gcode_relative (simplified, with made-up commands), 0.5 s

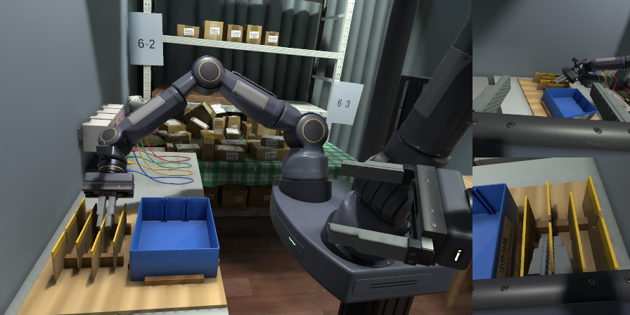R 613 -9 876, 3 78 -63, 100 -5 0, 7. L 279 373 1121, 82 -57 -7, -52 -80 31, 110. Base. Camera 499 681 1276, -24 -92 -32, -97 22 9

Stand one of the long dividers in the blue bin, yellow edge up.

T1 G91 G1 X0.2 Y-0.1 Z23.1 A0.0 B0.0 C0.0 S0.2
